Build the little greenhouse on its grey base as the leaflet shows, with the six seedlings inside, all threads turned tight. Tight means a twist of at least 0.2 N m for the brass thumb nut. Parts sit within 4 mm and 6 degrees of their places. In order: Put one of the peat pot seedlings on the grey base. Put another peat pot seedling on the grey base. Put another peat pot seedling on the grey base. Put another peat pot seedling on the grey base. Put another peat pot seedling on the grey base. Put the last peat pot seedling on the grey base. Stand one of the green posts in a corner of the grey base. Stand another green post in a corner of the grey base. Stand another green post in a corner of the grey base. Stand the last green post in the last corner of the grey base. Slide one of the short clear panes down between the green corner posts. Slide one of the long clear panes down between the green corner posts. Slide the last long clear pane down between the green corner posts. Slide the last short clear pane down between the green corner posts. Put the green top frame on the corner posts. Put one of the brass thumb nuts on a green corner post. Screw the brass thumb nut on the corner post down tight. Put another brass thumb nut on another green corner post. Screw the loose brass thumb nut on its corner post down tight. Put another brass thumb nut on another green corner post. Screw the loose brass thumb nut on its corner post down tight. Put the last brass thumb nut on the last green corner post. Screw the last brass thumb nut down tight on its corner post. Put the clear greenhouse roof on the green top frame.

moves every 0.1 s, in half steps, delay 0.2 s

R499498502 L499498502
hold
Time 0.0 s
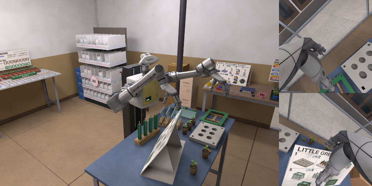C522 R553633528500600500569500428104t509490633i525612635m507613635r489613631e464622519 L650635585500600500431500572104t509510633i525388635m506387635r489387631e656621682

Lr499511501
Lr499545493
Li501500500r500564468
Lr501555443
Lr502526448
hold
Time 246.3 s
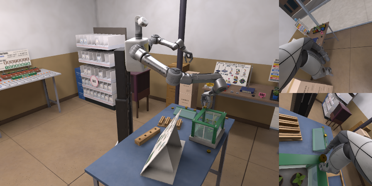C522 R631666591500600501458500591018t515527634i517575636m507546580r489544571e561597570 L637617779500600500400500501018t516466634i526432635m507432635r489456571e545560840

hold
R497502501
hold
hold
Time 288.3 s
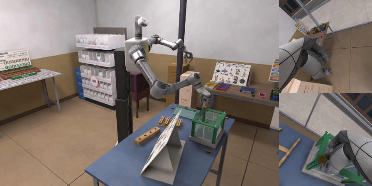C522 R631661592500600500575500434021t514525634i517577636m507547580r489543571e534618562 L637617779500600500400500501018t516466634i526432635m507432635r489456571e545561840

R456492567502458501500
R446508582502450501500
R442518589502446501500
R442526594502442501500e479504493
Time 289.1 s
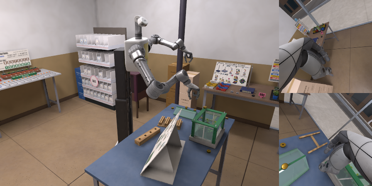C522 R610663626500600499600500501021t514525634i517577636m507547580r489543571e526618559 L637617779500600500400500501018t516466634i526432635m507432635r489456571e545561840

R440538593502442501500e506510510
R440542593504442502500
R442546594504442502500
R442550594502442501500
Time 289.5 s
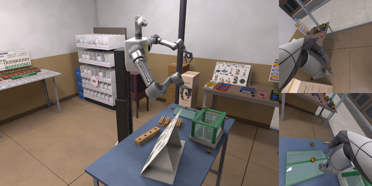C522 R598672647500600499590501543021t514525634i517577636m507547580r489543571e527621561 L637617779500600500400500501018t516466634i526432635m507432635r489456571e545561840

R443558592502442501500
R447568585504446500500
R453574573504456500500
R468568549502470501500
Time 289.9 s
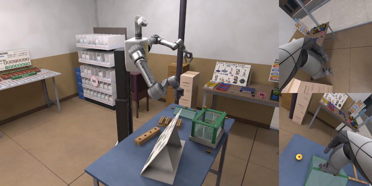C522 R586684667500600499565500576021t514525634i517577636m507547580r489543571e532626568 L637617779500600500400500501018t516466634i526432635m507432635r489456571e546561840

R483554523502484501500
R492530507
R496510500
Re509494500
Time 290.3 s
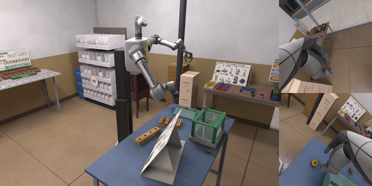C522 R582696674500600500553500585021t514525634i517577636m507547580r489543571e534630573 L637617779500600500400500501018t516466634i526432635m507432635r489456571e546561840

hold
hold
hold
hold
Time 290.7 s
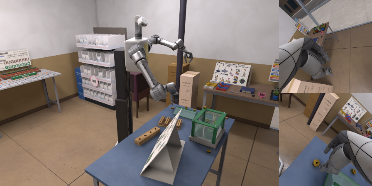C522 R582696674500600500553500585021t514525634i517577636m507547580r489543571e534629573 L637617779500600500400500501018t516466634i526432635m507432635r489456571e546561840

R496526498
R496552495
R496558495499502497500
R495552497
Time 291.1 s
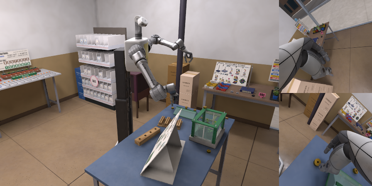C522 R582702673499600500553500585021t514525634i517577636m507547580r489543571e533631574 L637617779500600500400500501018t516466634i526432635m507432635r489456571e546561840

R495530497
R496508498500500500500
hold
R498500499
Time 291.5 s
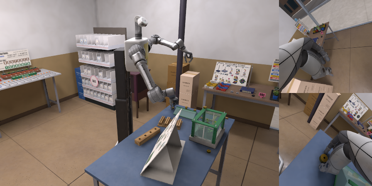C522 R581709673500600500553500585021t514525634i517577636m507547580r489543571e530635576 L637617779500600500400500501018t516466634i526432635m507432635r489456571e546561840

hold
Ri499499500
Rt501504500i500496500
Rt501505500i500495500
Rt501505500i500494500
Rt501504500i500494500
Rt501504500i500493500
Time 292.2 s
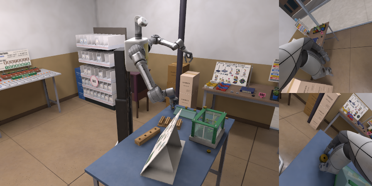C522 R581709673500600500553500585016t515528634i516575636m507547580r489543571e530635576 L637617779500600500400500501018t516466634i526432635m507432635r489456571e546561840

Rt501504500i501493500
Rt501504500i501492499
Rt500503499i501494498
Rt500508497i501489496m500500498r500501498
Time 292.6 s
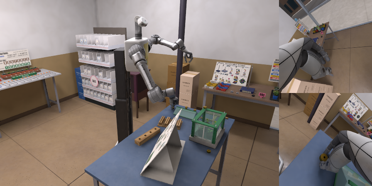C522 R581709673500600500553500585011t515531635i516571637m507547580r489543571e530635576 L637617779500600500400500501018t516466634i526432635m507432635r489456571e546561840

Rt501514496i502485495m500500496r500500497
Rt501515496r500500497
Rt501515496m500500497r500500497
Rt501515496m500500497r500500497
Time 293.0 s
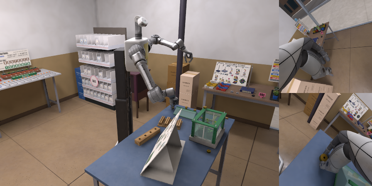C522 R581709673500600500554500584010t515531634i517568635m507547577r489543569e530635576 L637617779500600500400500501018t516466634i526432635m507432635r489456571e546561840

Rt501515496m500500497r500500497
Rt501515496m500500497r500500497
R499484497t501514496m500500497r500501497
R501460494500502500500t501514496m500500497r500501497
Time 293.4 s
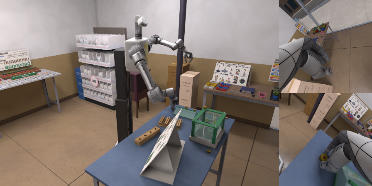C522 R581709673500600500554500584010t515532634i517568635m507548574r489543565e530635576 L637617779500600500400500501018t516466634i526432635m507432635r489456571e546561840

R509434478500510500500t501514496m500500497r500501497
R520416454500520500500t501514496m500500497r500501498
R530414430500530500500t501514496m500501497
R537420411500538500500t501514496r500502499
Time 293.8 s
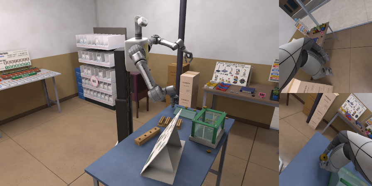C522 R583699670500600500558500581010t516532634i517568635m507548570r489545562e530630571 L637617779500600500400500501018t516466634i526432635m507432635r489456571e546561840

R542430398500544500500t501514496e473456448
R543440392500548500500t501514496
R541446386498550499500t501514496
R539452383498552499500t501514496
